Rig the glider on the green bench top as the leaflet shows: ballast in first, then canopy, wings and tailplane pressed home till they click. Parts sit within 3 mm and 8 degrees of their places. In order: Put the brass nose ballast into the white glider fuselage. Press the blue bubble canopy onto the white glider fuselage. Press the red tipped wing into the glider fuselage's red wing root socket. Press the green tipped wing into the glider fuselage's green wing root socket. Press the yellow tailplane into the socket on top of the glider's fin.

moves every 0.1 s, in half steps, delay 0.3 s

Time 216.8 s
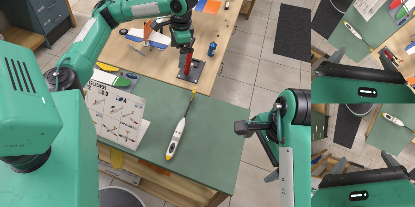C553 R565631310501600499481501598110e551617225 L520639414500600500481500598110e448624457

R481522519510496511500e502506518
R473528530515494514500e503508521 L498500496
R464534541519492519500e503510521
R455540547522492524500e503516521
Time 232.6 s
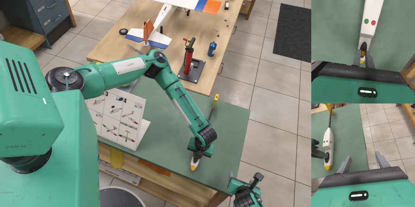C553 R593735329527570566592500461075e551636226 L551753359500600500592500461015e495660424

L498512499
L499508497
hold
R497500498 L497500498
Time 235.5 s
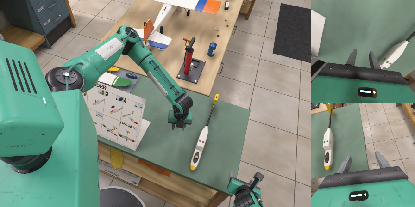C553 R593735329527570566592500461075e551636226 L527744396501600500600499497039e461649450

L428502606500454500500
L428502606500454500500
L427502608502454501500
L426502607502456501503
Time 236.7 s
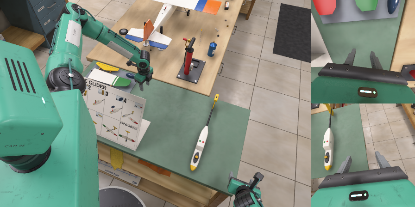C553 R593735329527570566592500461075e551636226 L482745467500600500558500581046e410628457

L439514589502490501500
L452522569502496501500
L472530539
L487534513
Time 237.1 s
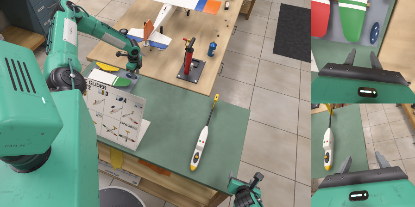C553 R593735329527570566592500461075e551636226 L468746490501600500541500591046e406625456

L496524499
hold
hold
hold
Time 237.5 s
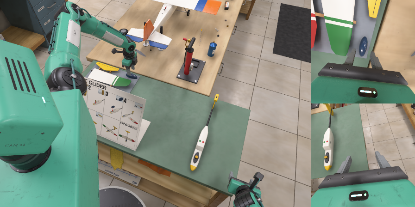C553 R593735329527570566592500461075e551636226 L461752500500600500540500592046e409629457

hold
hold
hold
L501498496
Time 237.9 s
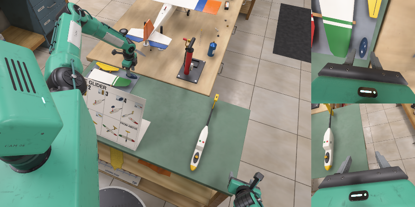C553 R593735329527570566592500461075e551636226 L461753500500600500540500592046e410629457

hold
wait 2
L497514498
L497530498
L499536497
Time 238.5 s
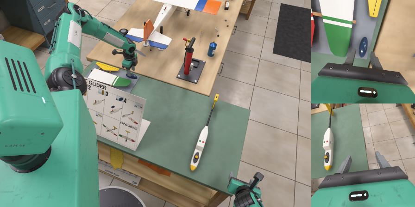C553 R593735329527570566592500461075e551636226 L461753500500600500540500592046e410629457

L499530497
L498518496500500500500
L498508496
hold
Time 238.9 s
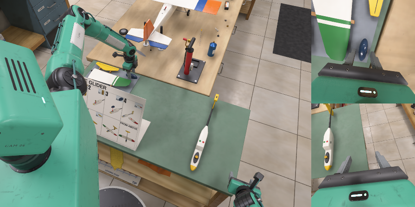C553 R593735329527570566592500461075e551636226 L461759500500600500540500592046e413632457

hold
L498498496500500500474
hold
hold
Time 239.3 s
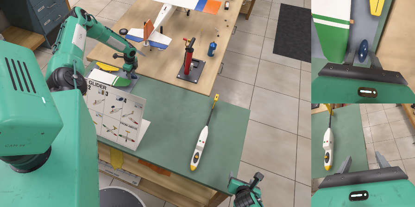C553 R593735329527570566592500461075e551636226 L461761500500600500540500592046e414634458

hold
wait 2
L498478496
L500456493
L511446476500502500500
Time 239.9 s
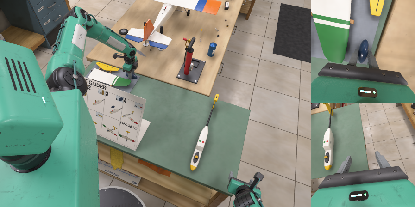C553 R593735329527570566592500461075e551636226 L461761500500600500540500592030e414634458

L527450451500506500500
L546462422500516500500
L558476400500526500500
L568488389500532500500
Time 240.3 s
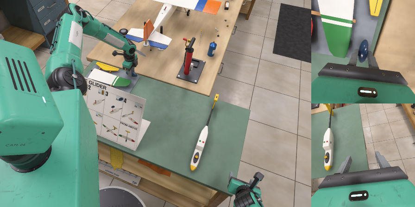C553 R593735329527570566592500461075e551636226 L462754499500600500540500592030e410629457

L569494387499534502500
L571496384499538502500
L570496386498540499500
L568496384498542499500
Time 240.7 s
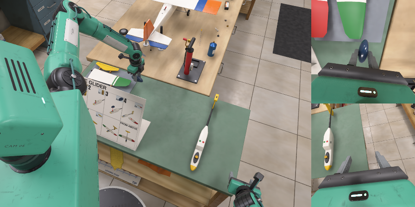C553 R593735329527570566592500461075e551636226 L474748480500600501555499584030e408627457

L569496383500546500500
L570496386500546500500e570542503
L569496387500546500500e577542500
L570496386500548500500e584544495
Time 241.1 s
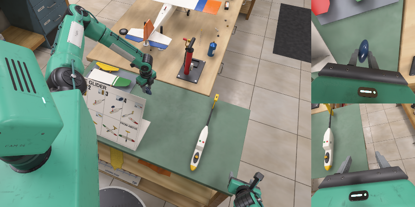C553 R593735329527570566592500461075e551636226 L489746456500600500577500564030e415632458

L566498383499548502500e586544492
L569496387500546500500
L570496386500546500500
L569496387500544500500
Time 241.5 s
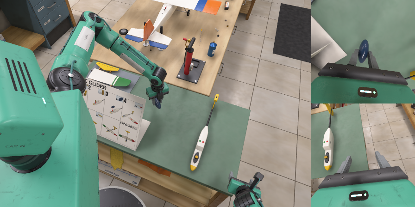C553 R593735329527570566592500461075e551636226 L504745432500600500594500534030e429640458

L570496386498542499500
L570496386498540499500e606536459
L568496384500540500500e611530451
L571494384501536498500
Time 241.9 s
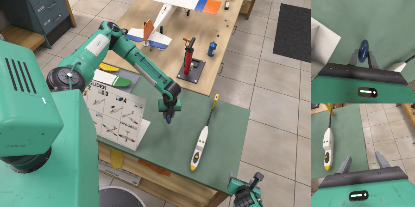C553 R593735329527570566592500461075e551636226 L519744409500600500600500501030e448649454

L570496386501532498500
L569500387500524500500
L564506391500516500500
L553518411498508499500
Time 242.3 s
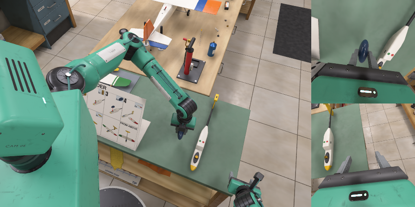C553 R593735329527570566592500461075e551636226 L534743385500600500596500473030e470656444

L537530436e549522446
L516540468
L505540489501500498500
L498528499
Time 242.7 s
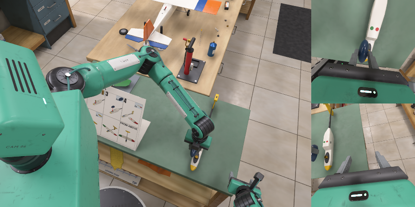C553 R593735329527570566592500461075e551636226 L548745363500600500592500460030e489662429

hold
hold
hold
hold
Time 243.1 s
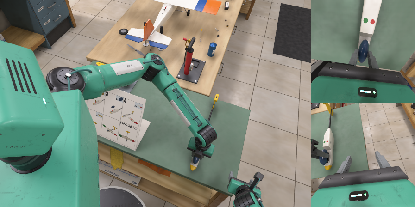C553 R593735329527570566592500461075e551636226 L551752359500600500592500460030e492666424

hold
hold
hold
L497502498
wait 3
L498502499
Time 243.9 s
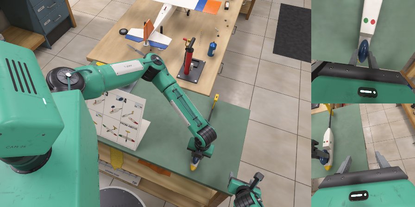C553 R593735329527570566592500461075e551636226 L551752359500600500592500460030e492666424

L497504501
L496506499
L497508498
L499508497
L499508497
L497506498
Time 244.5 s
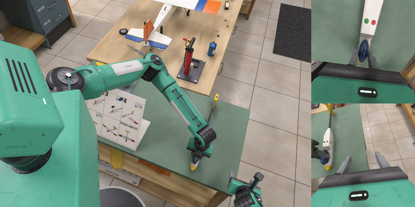C553 R593735329527570566592500461075e551636226 L550753359500600500592500460030e492666424

L497506498
L498508499
L499510497
L497510498
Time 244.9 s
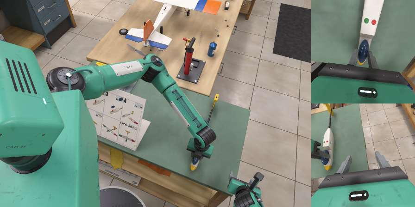C553 R593735329527570566592500461075e551636226 L551755359500600500592500460030e492667424

L497508498
L497510498
L497514498
R498500499 L498500499500500500500
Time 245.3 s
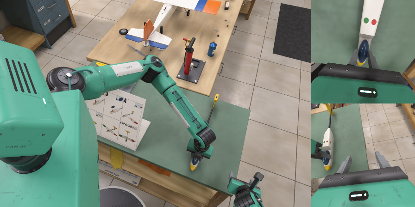C553 R593735329527570566592500461075e551636226 L551756359500600500592500460030e492667423

hold
L499500497
hold
hold
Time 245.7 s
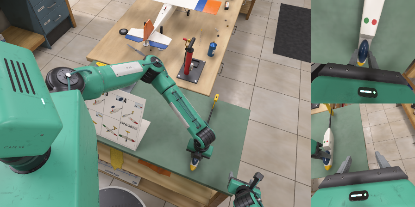C553 R593734329527570566592500461075e551636227 L551756359501600500592500460030e491668423

hold
hold
L497496498
L497494498
